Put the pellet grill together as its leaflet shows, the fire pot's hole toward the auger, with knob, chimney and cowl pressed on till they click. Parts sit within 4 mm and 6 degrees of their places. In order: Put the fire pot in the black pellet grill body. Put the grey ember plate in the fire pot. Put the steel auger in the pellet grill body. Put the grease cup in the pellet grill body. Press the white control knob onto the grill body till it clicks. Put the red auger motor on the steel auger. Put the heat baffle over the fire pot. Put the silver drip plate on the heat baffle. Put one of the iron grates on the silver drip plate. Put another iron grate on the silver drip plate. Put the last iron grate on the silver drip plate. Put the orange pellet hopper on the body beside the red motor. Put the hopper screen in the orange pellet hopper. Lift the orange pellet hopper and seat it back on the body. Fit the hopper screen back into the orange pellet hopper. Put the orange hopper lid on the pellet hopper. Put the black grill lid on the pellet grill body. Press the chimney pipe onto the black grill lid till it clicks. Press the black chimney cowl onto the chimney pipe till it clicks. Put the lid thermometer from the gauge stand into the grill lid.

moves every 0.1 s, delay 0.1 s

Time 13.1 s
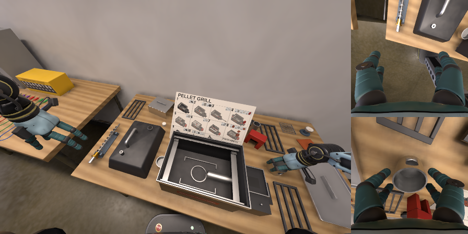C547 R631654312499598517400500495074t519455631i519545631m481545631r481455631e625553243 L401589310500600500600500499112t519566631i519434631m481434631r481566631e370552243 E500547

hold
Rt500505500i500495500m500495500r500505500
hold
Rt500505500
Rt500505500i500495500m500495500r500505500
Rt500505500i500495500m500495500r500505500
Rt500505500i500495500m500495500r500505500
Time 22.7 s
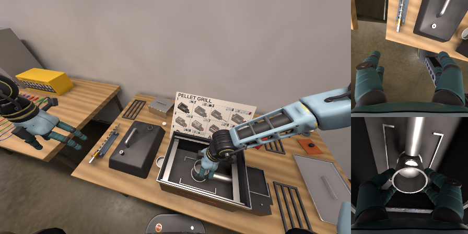C547 R528638305483599502487499401056t519465631i519536631m481535631r481466631e592531293 L401589310500600500600500499112t519566631i519434631m481434631r481566631e370552242 E500547

Ri502474494m502474493r502524494
Ri502474494m502474493r502524494
Ri502474494m502474493r502524494
Ri502474494m502474493r502524494
Ri502474494m502474493r502524494
Ri502474494m502474493r502524494
Ri502474494m502474493r502524494
Ri502474494m502474493r502524494
R500500499500501500500i502474494m502474493r502524494
R499502499500501499500i502474494m502474493r502524494
R499504499i502474494m502474493r502524494
R500505499i502474494m502474493r502524494
R501505499i502474494m502474493r502524494
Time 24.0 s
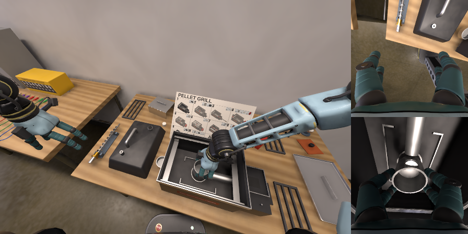C547 R527638305484599502486499401056t519465631i519536631m481535631r481466631e591532294 L401589310500600500600500499112t519566631i519434631m481434631r481566631e370552242 E500547

R502505499i502474494m502474493r502524494
Ri502474494m502474493r502524494
Ri502474494m502474493r502524494
Ri502474494m502474493r502524494
Ri502474494m502474493r502524494
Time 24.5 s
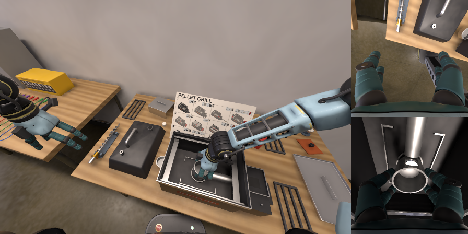C547 R528640305484599502486499401056t519465631i519536631m481535631r481466631e591533295 L401589310500600500600500499112t519566631i519434631m481434631r481566631e370552242 E500547

Ri502474494m502474493r502524494
Ri502474494m502474493r502524494
Ri502474494m502474493r502524494
Ri502474494m502474493r502524494
Ri502474494m502474493r502524494
Ri502474494m502474493r502524494
R501498499i502474494m502474493r502524494
R501495499i502474494m502474493r502524494
R501493499i502474494m502474493r502524494
R500491499i502474494m502474493r502524494
R500491499i502474494m502474493r502524494
R500493499i502474494m502474493r502524494
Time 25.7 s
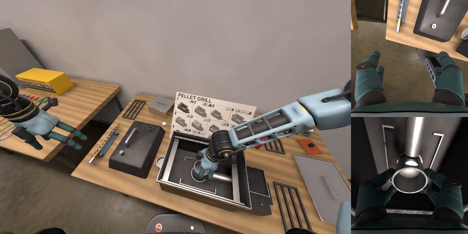C547 R528638305484599502486499401056t519465631i519536631m481535631r481466631e592531294 L401589310500600500600500499112t519566631i519434631m481434631r481566631e370552242 E500547

Ri502474494m502474493r502524494
Ri502474494m502474493r502524494
Ri502474494m502474493r502524494
Ri502474494m502474493r502524494
Ri502474494m502474493r502524494
Ri502474494m502474493r502524494
Ri502474494m502474493r502524494
Ri502474494m502474493r502524494
Ri502474494m502474493r502524494
Ri502474494m502474493r502524494
R501500499i502474494m502474493r502524494
R500502499500501501500i502474494m502474493r502524494
R500504499i502474494m502474493r502524494
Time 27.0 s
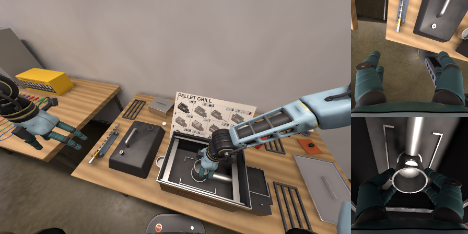C547 R527637305484599502486499401056t519465631i519536631m481535631r481466631e592531294 L401589310500600500600500499112t519566631i519434631m481434631r481566631e370552242 E500547

R500506499i502474494m502474493r502524494
R501506499i502474494m502474493r502524494
R501506499i502474494m502474493r502524494
R502505499i502474494m502474493r502524494
Ri502474494m502474493r502524494
